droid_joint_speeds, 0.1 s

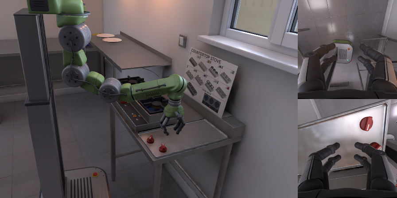R joints 18 -3 57 53 130 135 -66, 509 -338 71, 0 0 -100, -100 4 0, 36, tips 19 -26 147, 18 26 147, -18 26 147, -18 -26 147. L joints 88 -55 80 90 116 153 -149, 89 453 121, 0 0 -100, 100 6 0, 60, tips 18 38 147, 18 -38 146, -18 -38 146, -18 38 146. Torso joints 746. Base. Camera 85 -1280 728, 27 86 -43, 96 -28 5

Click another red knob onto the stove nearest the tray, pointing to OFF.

[-0.02, 0.05, -0.04, -0.03, 0.01, -0.02, 0.03, 0.71, 0.000, 0.000, 0.000, 0.000, 0.000, 0.000, 0.000, 0.000, 0.000, 0.000, 0.000, 0.000, -0.05, 0.02, -0.01, -0.01, -0.02, 0.01, 0.04, 0.52, 0.000, 0.000, 0.000, 0.000, 0.000, 0.000, 0.000, 0.000, 0.000, 0.000, 0.000, 0.000, 0.000, -0.088, 0.022, -0.40]
